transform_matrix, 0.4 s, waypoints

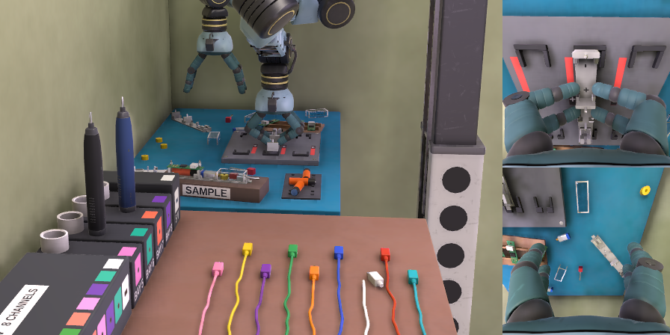R 423 -192 114, 0 0 -100, 100 0 0, 112, tips 19 -66 131, 19 66 131, -19 66 131, -19 -66 131. L 270 -24 15, 0 0 -100, 100 -1 0, 13, tips 19 14 109, 19 -15 109, -19 -15 109, -19 14 108. Base. Camera 160 1763 526, 9 -95 -30, -100 -9 0
right matrix: 0.000 1.000 0.002 0.423 1.000 0.000 -0.004 -0.192 -0.004 0.002 -1.000 0.114; gripper: 0.112; thumb: 0.019 -0.066 0.131; index: 0.019 0.066 0.131; middle: -0.019 0.066 0.131; ring: -0.019 -0.066 0.131
left matrix: 0.011 1.000 -0.001 0.270 1.000 -0.011 0.001 -0.024 0.001 -0.001 -1.000 0.015; gripper: 0.013; thumb: 0.019 0.014 0.109; index: 0.019 -0.015 0.109; middle: -0.019 -0.015 0.109; ring: -0.019 0.014 0.108
base: 0.000 0.000 0.000

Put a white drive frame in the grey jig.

right matrix: 0.000 1.000 0.003 0.423 1.000 0.000 -0.004 -0.192 -0.004 0.003 -1.000 0.114
left matrix: 0.011 1.000 -0.002 0.273 1.000 -0.011 0.001 -0.025 0.001 -0.002 -1.000 0.013; gripper: 0.000; thumb: 0.019 0.009 0.105; index: 0.019 -0.007 0.104; middle: -0.019 -0.007 0.104; ring: -0.019 0.007 0.104
